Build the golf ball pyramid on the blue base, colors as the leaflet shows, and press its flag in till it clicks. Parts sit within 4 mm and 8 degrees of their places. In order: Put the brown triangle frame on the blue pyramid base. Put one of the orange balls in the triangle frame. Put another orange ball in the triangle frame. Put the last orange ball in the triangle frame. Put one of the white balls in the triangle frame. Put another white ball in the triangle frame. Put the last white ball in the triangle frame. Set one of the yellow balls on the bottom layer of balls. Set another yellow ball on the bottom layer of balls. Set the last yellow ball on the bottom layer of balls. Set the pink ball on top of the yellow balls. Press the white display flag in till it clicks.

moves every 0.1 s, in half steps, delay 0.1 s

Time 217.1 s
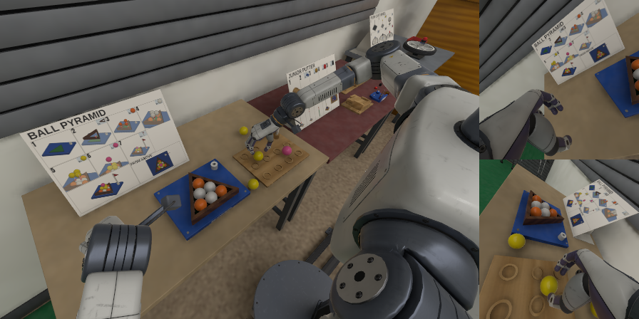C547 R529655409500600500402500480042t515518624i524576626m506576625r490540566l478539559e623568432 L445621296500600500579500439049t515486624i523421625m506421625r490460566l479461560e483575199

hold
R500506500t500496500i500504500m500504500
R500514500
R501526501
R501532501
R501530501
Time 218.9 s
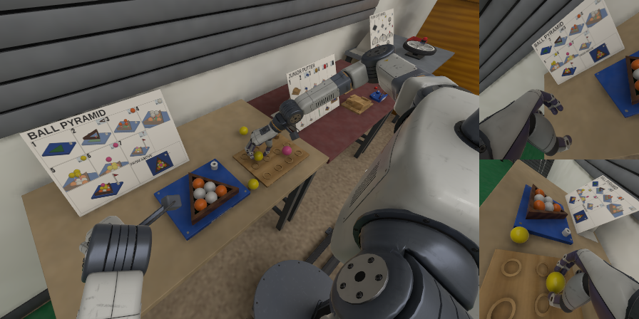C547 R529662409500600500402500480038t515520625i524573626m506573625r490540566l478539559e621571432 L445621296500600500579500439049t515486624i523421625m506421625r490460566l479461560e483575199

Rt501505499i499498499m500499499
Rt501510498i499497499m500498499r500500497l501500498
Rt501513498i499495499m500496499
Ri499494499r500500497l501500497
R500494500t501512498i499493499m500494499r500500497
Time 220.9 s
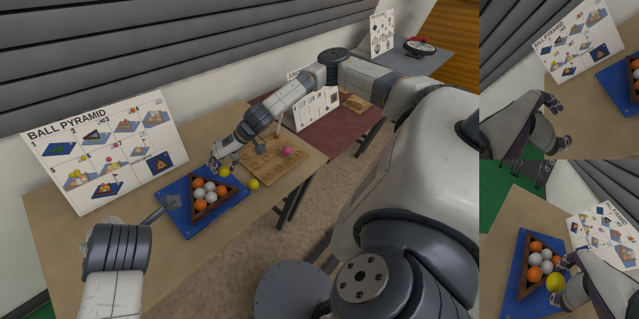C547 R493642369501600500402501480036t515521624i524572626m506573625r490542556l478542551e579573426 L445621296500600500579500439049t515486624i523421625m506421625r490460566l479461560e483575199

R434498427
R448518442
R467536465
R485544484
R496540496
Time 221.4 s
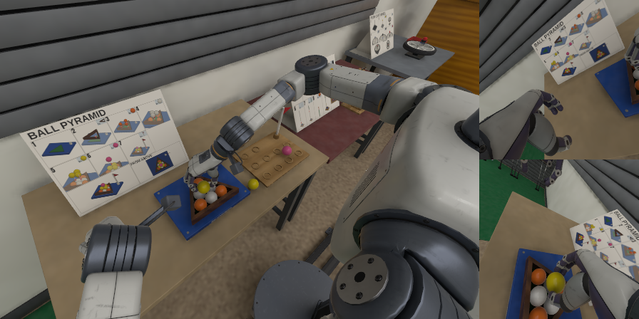C547 R478643353501600500402501480036t515521624i524572626m506573625r489542556l478542551e560577415 L445621295500600500579500439049t515486624i523421625m506421625r490460566l479461560e483575199

R501530501
R501518499
R500506500
hold
hold
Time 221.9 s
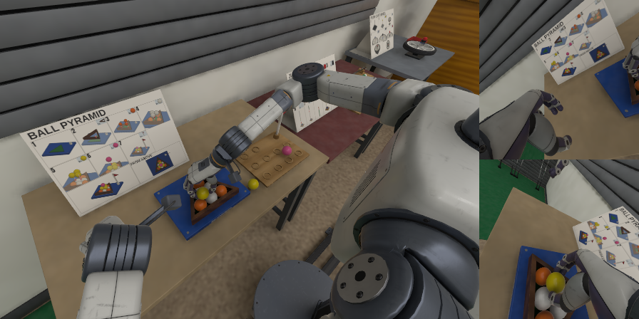C547 R478649352500600500402500480036t514521624i524572626m506573625r489542556l478542551e560581414 L445621296500600500579500439049t515486624i523421625m506421625r490460566l479461560e483575199

hold
Rt501506499i500497499m500497499
Rt499500500i500499500m500499500
Rt500498500i500502500m500502500
Rt500496500i500505500m500505500
hold
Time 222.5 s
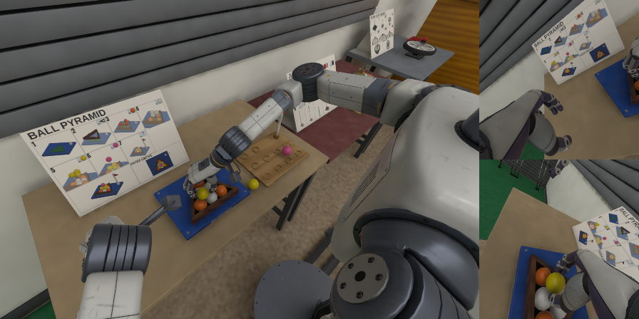C547 R478649352500600500402500480040t514519624i524573626m506574626r489542556l478542551e560581414 L445621296500600500579500439049t515486624i523421625m506421625r490460566l479461560e483575199

Rt500497500
Rt500499500r500499501l500499501
Rr501497503l501498504
R500494500t501500500r500498506l500499503
R500486500r500499505l501498505
R501466501500502500500l500500503
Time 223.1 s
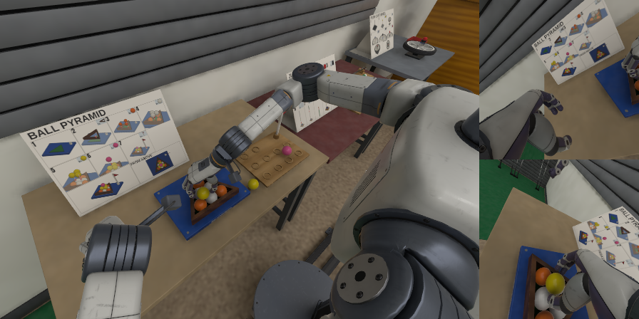C547 R478649352500600500402500480046t514516624i524577625m506578626r490540559l478541554e560581414 L445621296500600500579500439049t515486624i523421625m506421625r490460566l479461560e483575199

R506446503500504500500r500500502l500500503e502466511
R525444512500514500500r500500502l500500502e516468520
R556464527500526500500r500500502e540484531
R581488539500536500500r500500502e561508536
R591504544500540500500r500500502l501500501e565514534
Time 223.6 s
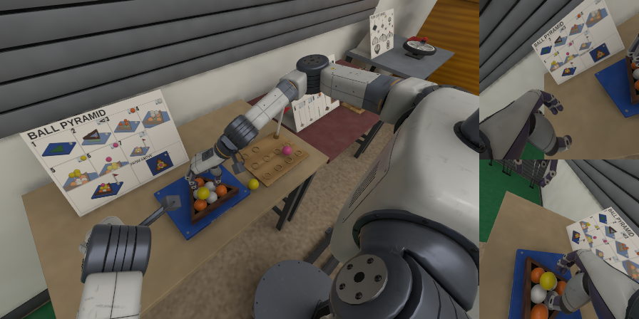C547 R483639355500600500401500489046t515516624i524577625m506578626r490540564l478540558e563576418 L445621295500600501579500439049t515486624i523421625m506421625r490460566l479461560e483575199

R592514542500540500500
R591518544500540500500
R589522542500540497500l500499501
R589526542500542497500
R585534541500540497500e562524513
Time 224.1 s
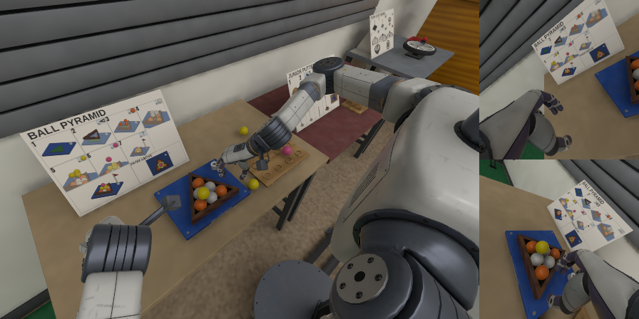C547 R504642366499600500403499523046t515516624i524577625m506578626r490540566l479540559e581581425 L445621296500600501579500439049t515486624i523421625m506421625r490460566l479461560e483575199

R580544538501538499500e558526509
R563550529501534499500e542530501
R541554517500530500500e524536494
R520548509500520500500
R506538503501510499500
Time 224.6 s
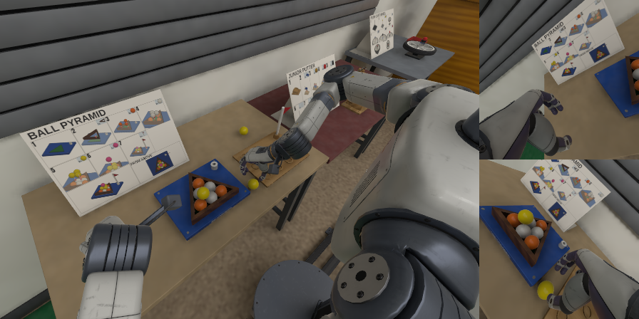C547 R522652374500600500414500551046t515516624i524577625m506578626r490540566l478539560e593588427 L445621296500600500579500439049t515486624i523421625m506421625r490460566l479461560e483575199

R500522500
R500510500
hold
hold
hold
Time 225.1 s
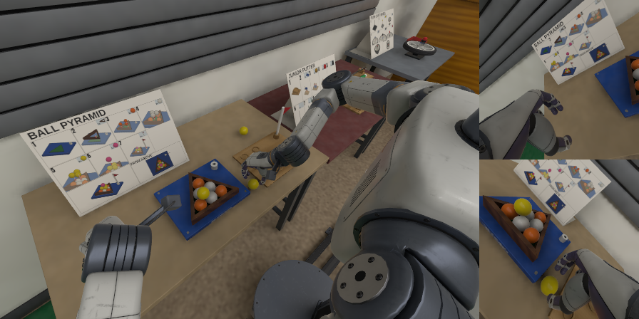C547 R522657374500600500417500555046t515516624i524577625m506578626r490540566l478539560e593591425 L445621296500600500579500439049t515486624i523421625m506421625r490460566l479461560e483575199

R500506500t500498500i500502500m500502500
R500514500
R500526500
R500532500
R500530500
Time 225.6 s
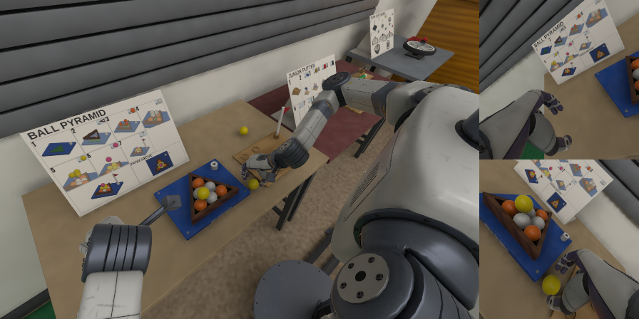C547 R522660374500600500417500555050t515514624i524579625m506580626r490540566l478539560e593592425 L445621296500600500579500439049t515486624i523421625m506421625r490460566l479461560e483575199

R500520500
R500510500
hold
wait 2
Rt500506500i500495500m500495500
hold
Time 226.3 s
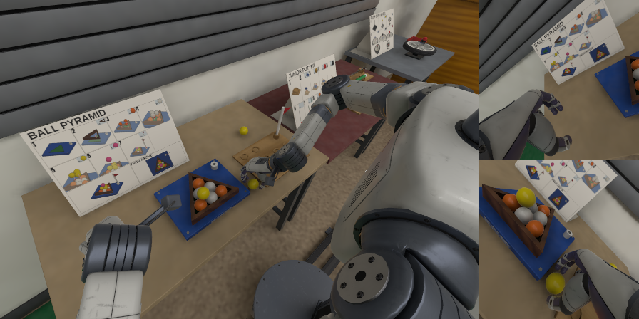C547 R522664374500600500417500555050t515514624i524579625m506580626r490540566l478539560e594595424 L445621296500600500579500439049t515486624i523421625m506421625r490460566l479461560e483575199

Ri500495500m500495500
Rt500504500i500495500m500495500
Rt500504500i500495500m500495500
Rt500499500i500499500m500498500
Rt501504499i499499499m500499499
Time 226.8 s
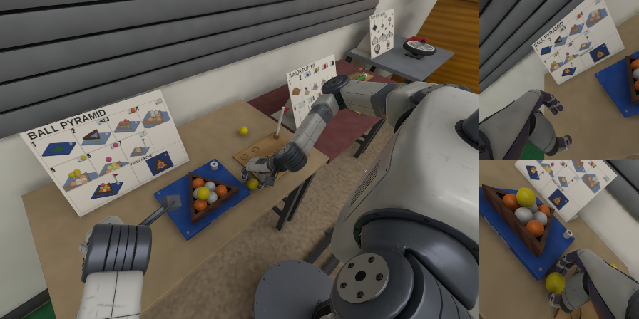C547 R522664374500600500417500555038t515519625i524573626m506573626r490540566l478539560e594595424 L445621296500600500579500439049t515486624i523421625m506421625r490460566l479461560e483575199

Rt501509498i499497499m500497498r500501498l501501498
Rt501513497i499495499m500495498r500500497
Rt501511498l501501497
R500494500t500511498i499494499m500494499r500500497
R500484500r500500497l500500498
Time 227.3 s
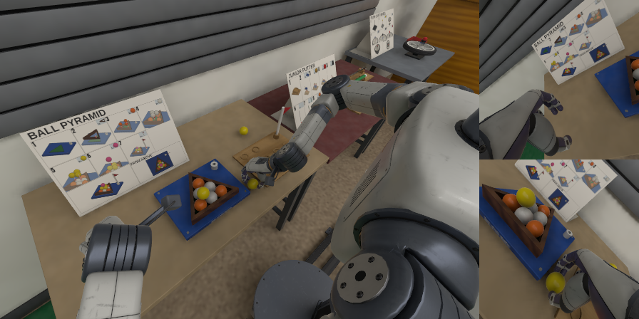C547 R522664374500600500417500555036t515521624i524573625m506573625r490540563l479540557e594595424 L445621296500600500579500439049t515486624i523421625m506421625r490460566l479461560e483575199

R492468497l500500498e489484505
R479452492i500494499r500500497l500500498e473478503
R455438482e452478499
R430436472r500501497l500501498e427480487
R413440466e412482476
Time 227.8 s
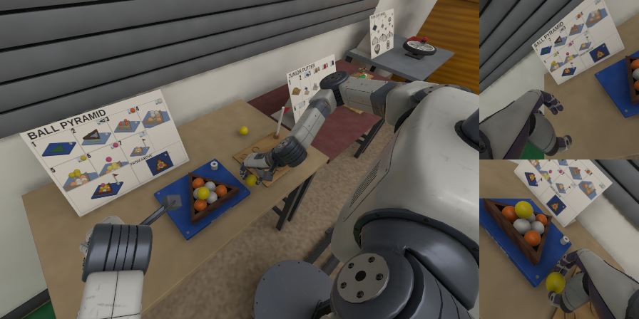C547 R519655373500600500417500555036t515521624i524572625m506573625r490540559l479540554e589591425 L445621296500600500579500439049t515486624i523421625m506421625r490460566l479461560e483575199

R402444463e405480469
R402450460r500501498l500501498e408482463
R404458462e414486458
R413474466e428492458
R431500474r500502499e446500463
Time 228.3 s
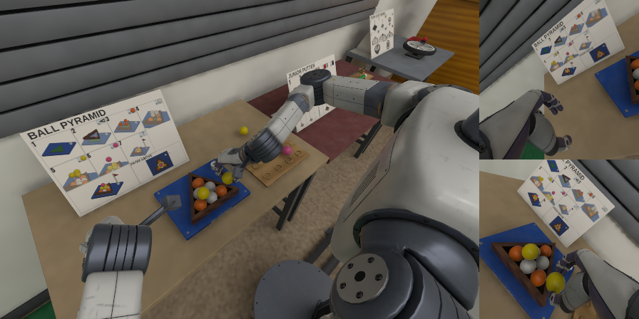C547 R494642363501600500417500555036t515521624i524572625m506573625r490541556l478542551e564587414 L445621296500600500579500439049t515486624i523421625m506421625r490460566l479461560e483575199

R454522483
R479538492
R494538497
R503530500
R500516500
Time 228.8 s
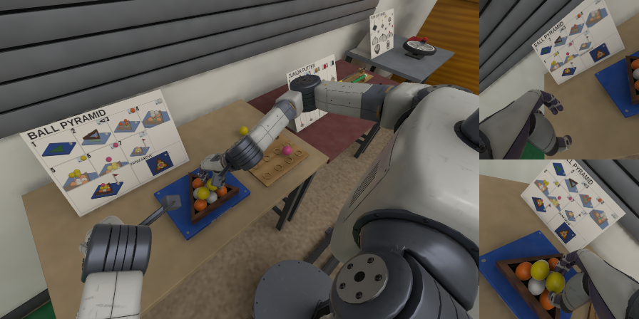C547 R486647360501600500417500555036t515521624i524572625m506573625r490543556l478542551e560589410 L445621296500600500579500439049t515486624i523421625m506421625r490460566l479461560e483575199

R500508500
R500502500
hold
hold
hold
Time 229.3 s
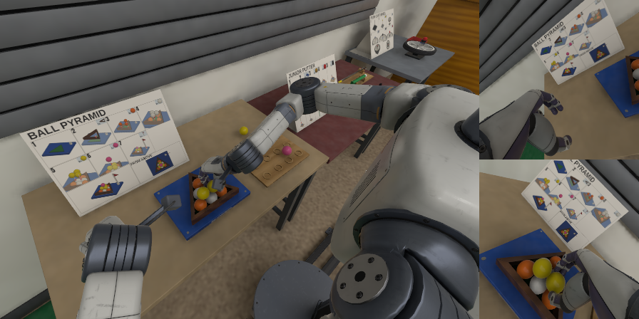C547 R486649360500600500417500555036t515521624i524572625m506573625r490543556l478542551e560591410 L445621296500600500579500439049t515486624i523421625m506421625r490460566l479461560e483575199

Rt501508499i499496500m500496499
Rt500503500i500499500m500498500
Rt500499500i500501500m500501500
Rt500497500i500503500m500503500
Rt500496500i500504500m500504500
hold
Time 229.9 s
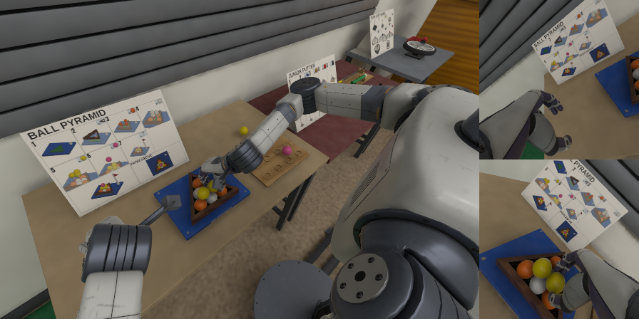C547 R486649360500600500417500555040t514519624i524574625m506574626r490543556l478542551e560591410 L445621296500600500579500439049t515486624i523421625m506421625r490460566l479461560e483575199

Rt500499500m500502500r500499501l500499501
Rr500499502l500500503
R500498500t501500500r500498506l501498505
R500490500r500499504l500499503
R500476500r500497504l501498505
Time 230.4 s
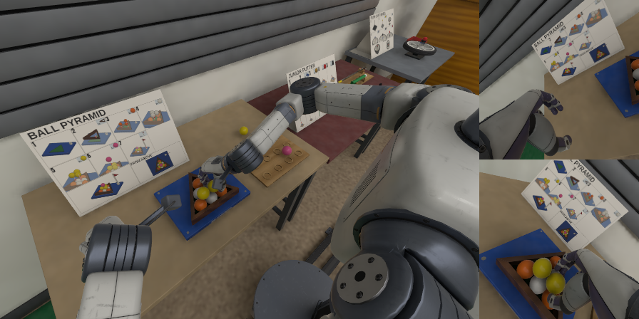C547 R486649360500600500417500555045t515517624i524577626m506577626r490541560l478540555e560591410 L445621296500600500579500439049t515486624i523421625m506421625r490460566l479461560e483575199

R501456507500498500500r500498503
R505442517499492501500r500499503l501499503e512462524
R515450551500482500500r500500502l500500502e545458548
R527474587500472500500r500500502e580458565
R535498610500468500500r500500502
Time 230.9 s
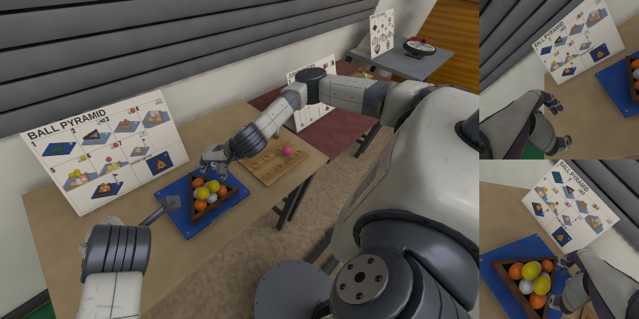C547 R488639368500600500411500546045t515517624i524577626m506577626r490539564l478539559e568583418 L445621295500600501579500439049t515486624i523421625m506421625r490460566l479461560e483575199

R538508616500464500500r500501501
R538516613499464499500r500501501
R536516611499464499500e606470540
R535516610499466501500e593470528
R534516611499466501500e580468521
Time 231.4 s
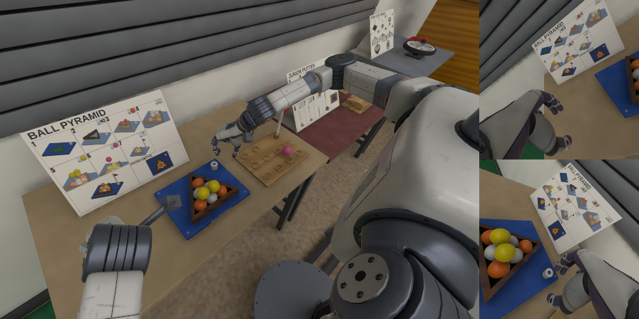C547 R496641393501600500402501520045t515517624i524577626m506577626r491540566l478539560e589578429 L445621296500600501579500439049t515486624i523421625m506421625r490460566l479461560e483575199

R535518613500464500500
R536516614500464500500
R535516613500464500500
R535516613500466500500
R535518613501464501500
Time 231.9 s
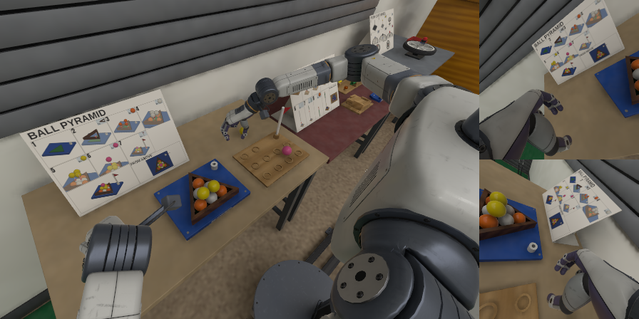C547 R505645421501600500400501491045t515517624i524577626m506577626r491540566l478539560e605571432 L445621296500600500579500439049t515486624i523421625m506421625r490460566l479461560e483575199

R536518609501464501500
R534522606500464500500
R531526600500466500500
R525534579500470500500
R519538559500476500500
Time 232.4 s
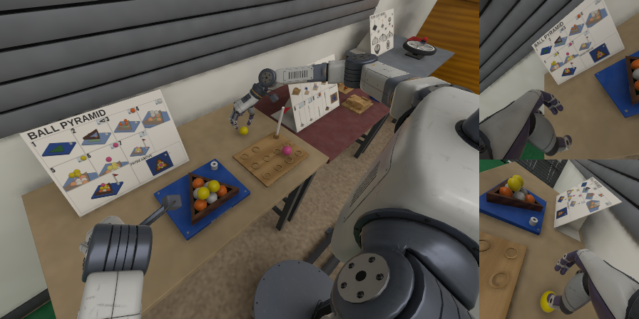C547 R513651447500600500407500464045t515517624i524577626m506577626r491540566l478539560e607577431 L445621296500600500579500439049t515486624i523421625m506421625r490460566l479461560e483575199

R510534531500484500500
R504526513
R501514501
R499506499
hold
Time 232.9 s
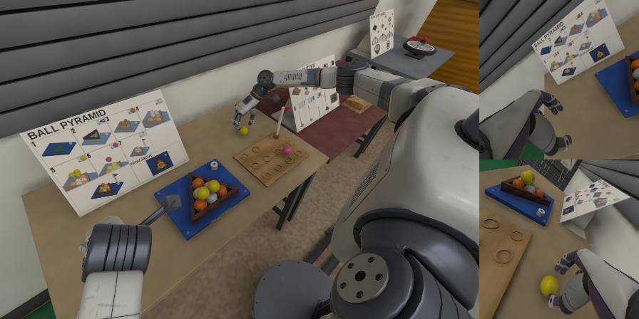C547 R514657452500600499411500455045t515517624i524577626m506577626r491540566l478539560e602583430 L445621296500600500579500439049t515486624i523421625m506421625r490460566l479461560e483575199

hold
R501506501t500498500i499502500m500502500
R501514501
R501526501t500498500e492508497
R500532500i500501500e490508495
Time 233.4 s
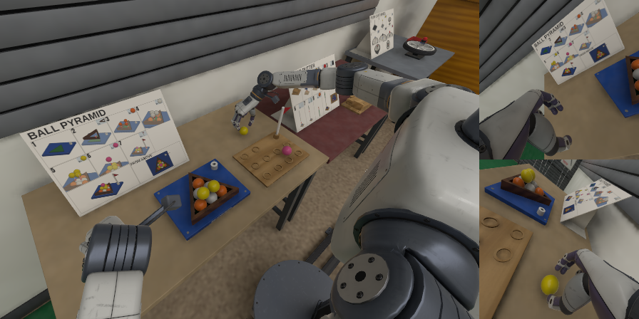C547 R515659452500600500411500455048t515515624i523578626m506579626r491540566l478539560e602584429 L445621296500600500579500439049t515486624i523421625m506421625r490460566l479461560e483575199

R501528501
R500520500
R500510500
R500504500
hold
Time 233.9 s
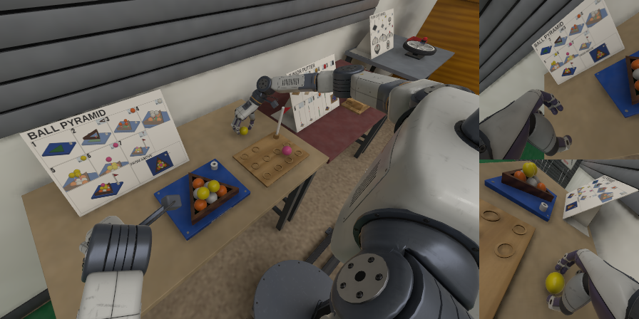C547 R515664453500600500411500455049t515515624i523579626m506579626r491540566l478539560e600586429 L445621296500600500579500439049t515486624i523421625m506421625r490460566l479461560e483575199

hold
Rt500505500i500495500m500494500
hold
Rt500505500i500495500m500494500
Rt500504500i500495500m500494500
Rt500504500i500494500m500494500
Rt500499500i500499500m500498499
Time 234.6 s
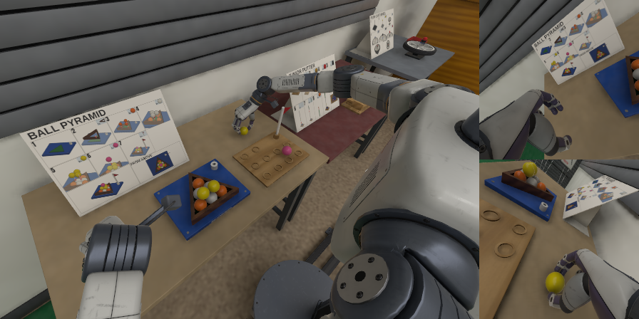C547 R515664453500600500411500455038t515519624i524573626m506572626r491540566l478539560e600586429 L445621296500600500579500439049t515486624i523421625m506421625r490460566l479461560e483575199

Rt500505499i500499499m500498498l501500499
Rt501510498i500498499m500497498r500500497l501500497
Rt501514498i500496499m500495499
Rt501512498i499495499
R500494500i499494499m500493498r500500497l501500497
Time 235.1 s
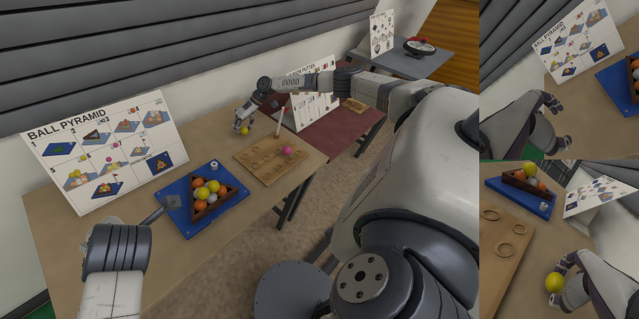C547 R515664453500600500411500455037t515520624i524572625m507572625r491540564l479539557e600586429 L445621296500600500579500439049t515486624i523421625m506421625r490460566l479461560e483575199

R500484500
R496470490t500511498r499500497
R488456476r499500497l500500498
R477450450
R468454425
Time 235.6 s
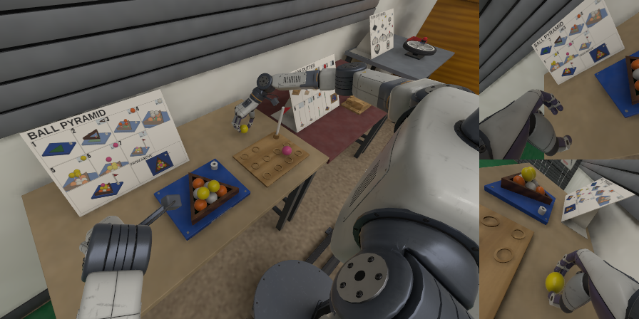C547 R513658450500600500411500455036t515520624i524572625m507571625r490540559l479539554e603582430 L445621296500600500579500439049t515486624i523421625m506421625r490460566l479461560e483575199

R459464404r500501498l500501498e501472507
R455472397e489474505
R452476394e480478502
R452478394e470482501
R454478395r500502499l500501499e463480499
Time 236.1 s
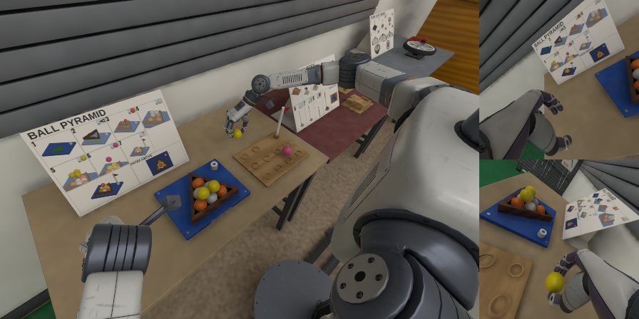C547 R504650429500600500410500455036t515520624i524572625m507571625r490540557l479540552e601577431 L445621296500600500579500439049t515486624i523421625m506421625r490460566l479461560e483575199

R454478395
R452476394
R454478395
R452478397
R454480395e433480484
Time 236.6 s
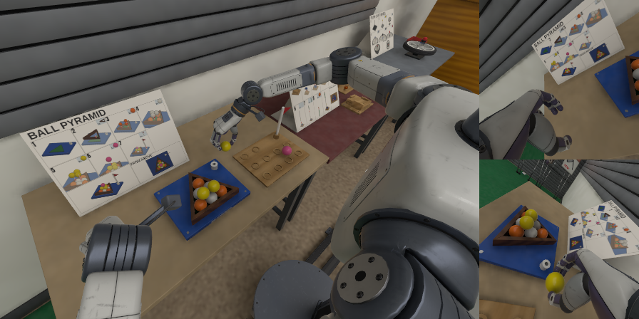C547 R493645403500600500411500455036t515520624i524572625m507571625r490542556l478541551e591573430 L445621296500600500579500439049t515486624i523421625m506421625r490460566l479461560e483575199

R452478394
R454478395
R455482397
R456486398
R462500410e435498466
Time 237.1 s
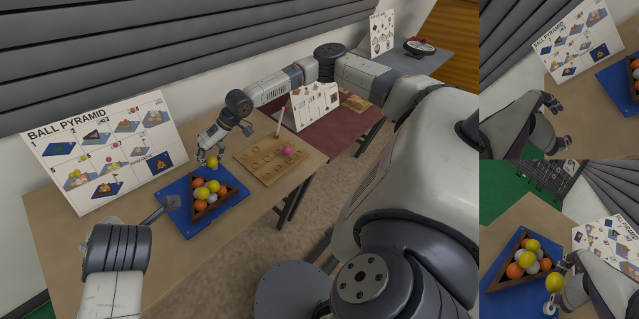C547 R481640375500600500411500455036t515520624i524572625m507571625r490542556l478541551e571570423 L445621296500600500579500439049t515486624i523421625m506421625r490460566l479461560e483575199

R469520433
R480538458
R491546481
R499540496
R501528501
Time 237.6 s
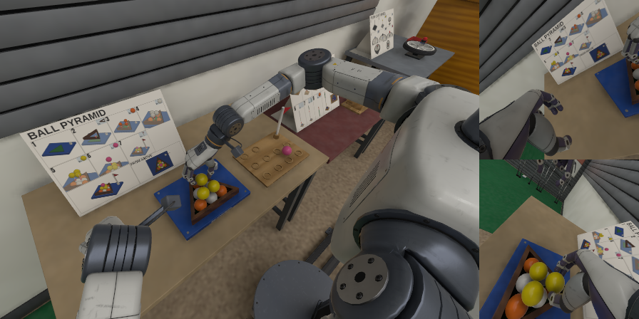C547 R476645363500600500411500455036t515520624i524572625m507571625r490542556l478541551e563573418 L445621296500600500579500439049t515486624i523421625m506421625r490460566l479461560e483575199

R500516500
hold
hold
Rt501512498m499495499r499501499
hold
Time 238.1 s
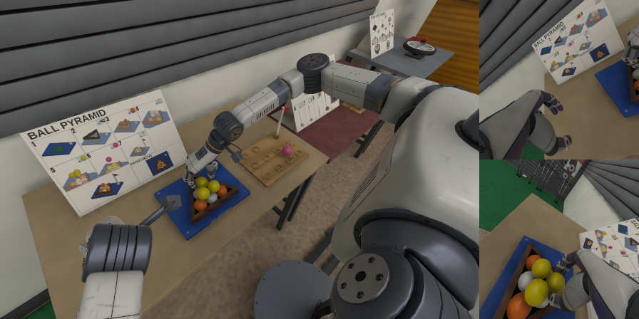C547 R476649363500600500411500455036t515520624i524572625m507571625r490542556l478541551e563575417 L445621296500600500579500439049t515486624i523421625m506421625r490460566l479461560e483575199

Rt501509498i500496499m500496499r500501500
Rt500503500i500499500m501498500r501500500
Rt500499500i500501500m501501500
Rt500497500i500503500m500503500r500499500
Rt500497500i500504500m500504500
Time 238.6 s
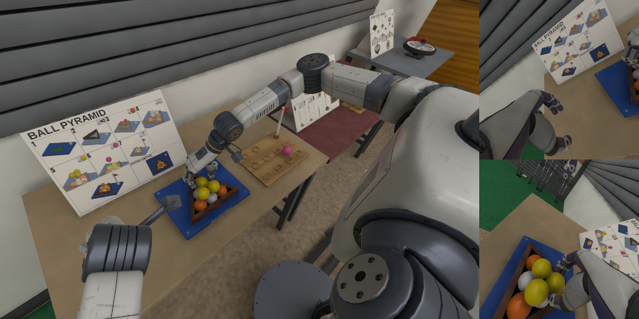C547 R476649363500600500411500455038t515519624i524572625m507572626r491543556l478541551e563575417 L445621296500600500579500439049t515486624i523421625m506421625r490460566l479461560e483575199

hold
Ri500502500m500503500r500499502l500499501
Rr500497503l500499503
R500498500i500501500r500499506
R500488500r500499504l501499506
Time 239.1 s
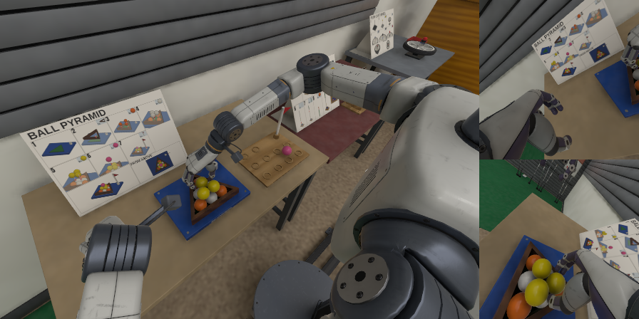C547 R476649363500600500411500455046t514516624i524576625m507577626r490540558l478540553e563575417 L445621296500600500579500439049t515486624i523421625m506421625r490460566l479461560e483575199

R501474501r500500503l500500504
R507452504r500500502l500500503
R519440512r500500502l500500502e522460520
R550450533r500500502e549462534
R580474553r500500502e583472548
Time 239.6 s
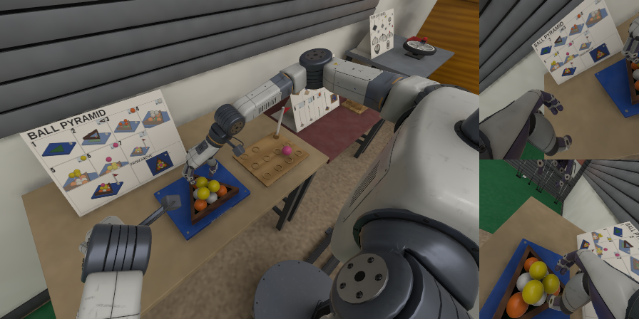C547 R477642364500600500411500455046t514516624i524577625m507577626r490540563l478540558e565571419 L445621296500600500579500439049t515486624i523421625m506421625r490460566l479461560e483575199

R600496565r500500502l501500501
R604506567
R603512565l500499501
R603514565e614494527
R601514564e611490519
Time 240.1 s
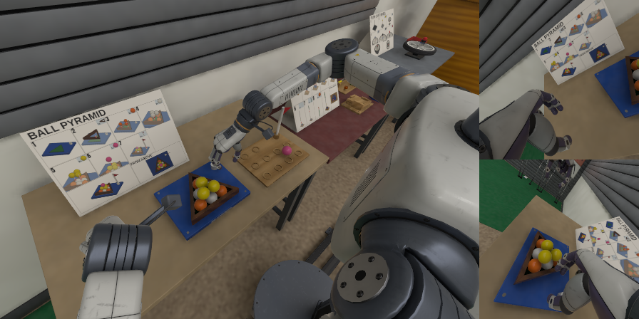C547 R499639379500600500410500455046t514516624i524577625m507577626r490540565l479539559e589567430 L445621296500600501579500439049t515486624i523421625m506421625r490460566l479461560e483575199

R603514565
R603514565
R604514567
R601514564
R601514567
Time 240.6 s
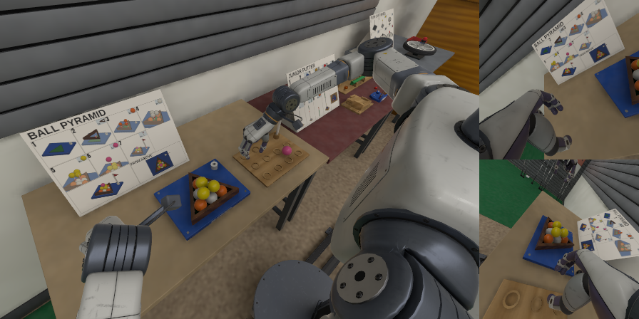C547 R527643396500600500410500455046t514516624i524577625m507577626r490540566l478539560e623566432 L445621296500600501579500439049t515486624i523421625m506421625r490460566l479461560e483575199

R603514565
R601516567
R599518564
R593524561
R576530549
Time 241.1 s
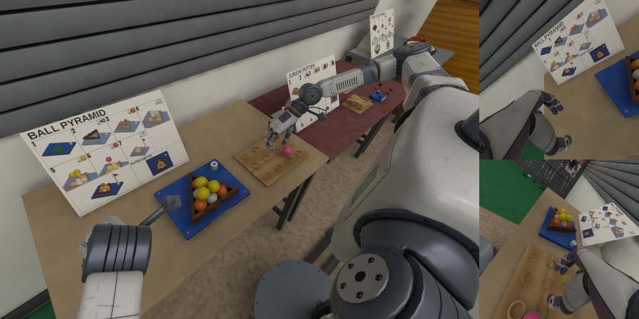C547 R549646411500600500410500456046t514516624i524577625m507577626r490540566l478539560e644565426 L445621296500600501579500439049t515486624i523421625m506421625r490460566l479461560e483575199

R558536539501500499500
R531534521
R511528509
R501516501
hold
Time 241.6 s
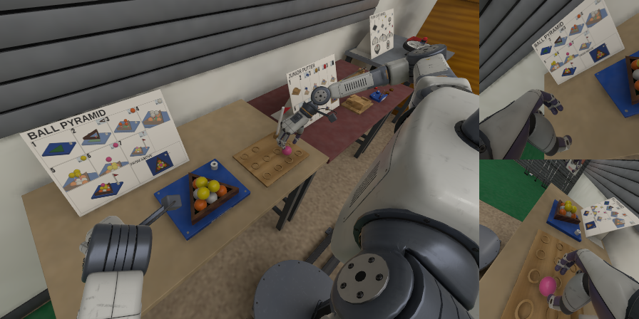C547 R561654419500600500410500456046t514516624i524577625m507577626r490540566l478539560e651565422 L445621296500600500579500439049t515486624i523421625m506421625r490460566l479461560e483575199

hold
hold
R500508500t501499500i500502500m500502500
R500516500
R500526500i500502500
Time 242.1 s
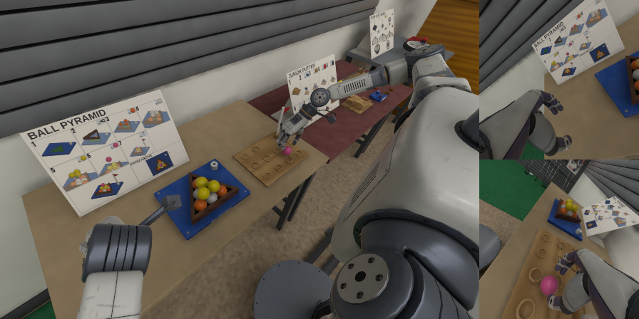C547 R561656419500600500410500455048t515515624i524578625m507578626r490540566l478539560e650566423 L445621296500600500579500439049t515486624i523421625m506421625r490460566l479461560e483575199

R501532501t500499500e484502509
R501530501
R499520501
hold
hold
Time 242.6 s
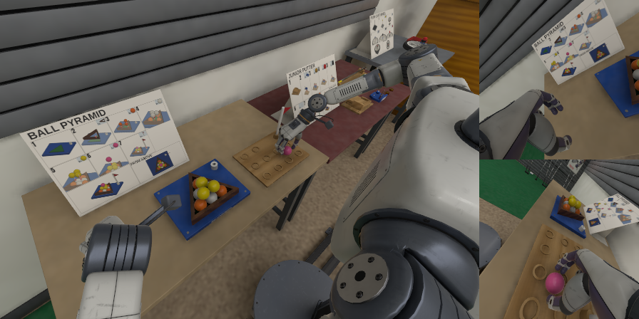C547 R561661419500600500410500455049t515515624i524579625m507579626r490540566l478539560e648566424 L445621296500600500579500439049t515486624i523421625m506421625r490460566l479461560e483575199

hold
Rt500505500i500495500m500494500
R500500500
Rt500505500i500495500m500494500
Rt500504500i500495500m500494500
Rt500504500i500495500m500494500
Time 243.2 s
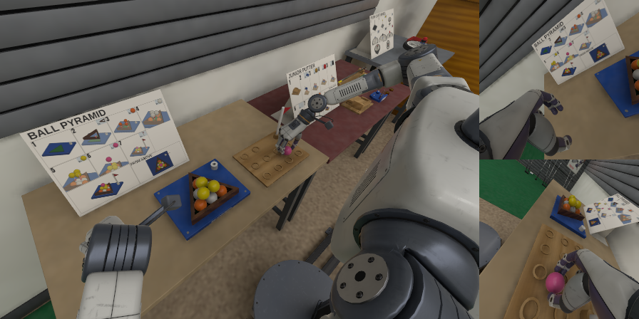C547 R561661419500600500410500455040t515519624i524574625m507573626r490540566l478539560e648567424 L445621296500600500579500439049t515486624i523421625m506421625r490460566l479461560e483575199

Rt500499500m500500499
Rt500503500i499500500m500498499
Rt500509498i499499499m499496498r500501499l501501498
Rt501512498i499498499m499495499r500500497
Rt500509498l501501497
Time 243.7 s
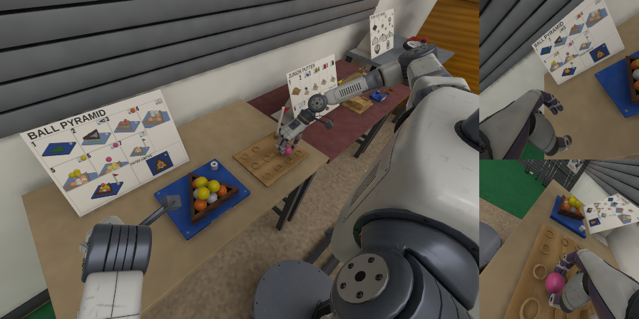C547 R561661419500600500410500455037t515519624i523572625m506571625r490540565l479539559e648567424 L445621296500600500579500439049t515486624i523421625m506421625r490460566l479461560e483575199

R500498500t500508499i500496500m500495499r500500497
R500490500r500500497l500500498
R499478499l500500498
R485460490t500509498i500496499r500500497l500500498
R467448476l500501498
